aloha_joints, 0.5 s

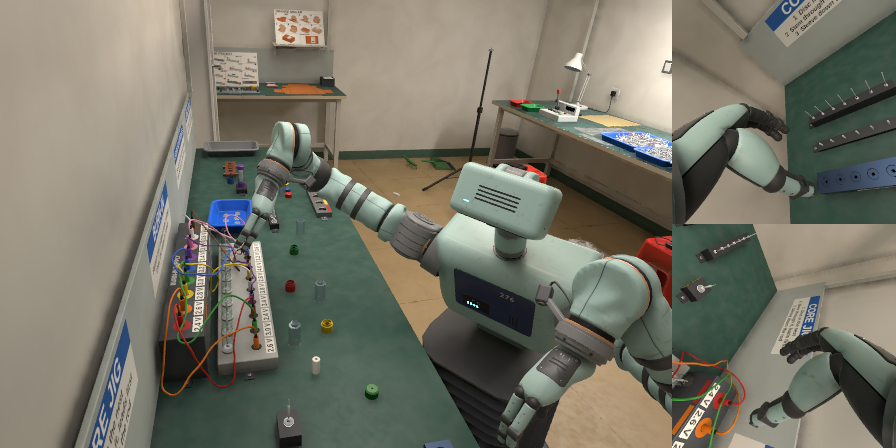R joints 132 100 -70 101 125 -93 10, 572 -359 325, 35 -37 -86, 73 68 0, 70, tips 12 -2 105, 20 82 106, 5 80 105. L joints 103 67 -27 103 128 -137 95, 576 207 276, 0 0 -100, -99 17 0, 63, tips 12 -2 105, 20 -78 106, 6 -77 106. Torso joints 74. Base. Camera 1047 280 747, -68 -58 -45, -67 74 5
[1.792, 1.165, -0.475, 1.805, 2.235, -2.386, 1.652, 0.78, 0.012, -0.002, 0.105, 0.020, -0.078, 0.106, 0.006, -0.077, 0.106, 2.301, 1.743, -1.214, 1.761, 2.174, -1.631, 0.172, 0.87, 0.012, -0.002, 0.105, 0.020, 0.082, 0.106, 0.005, 0.080, 0.105, 0.074, 0.000, 0.000, 0.000]

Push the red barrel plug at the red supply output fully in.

[1.791, 1.164, -0.474, 1.804, 2.233, -2.386, 1.651, 1.00, 0.013, 0.010, 0.103, 0.020, -0.090, 0.104, 0.006, -0.089, 0.105, 2.395, 1.781, -1.156, 1.975, 2.284, -1.784, 0.440, 1.00, 0.013, -0.011, 0.104, 0.020, 0.090, 0.105, 0.005, 0.090, 0.105, 0.074, 0.000, 0.000, 0.000]
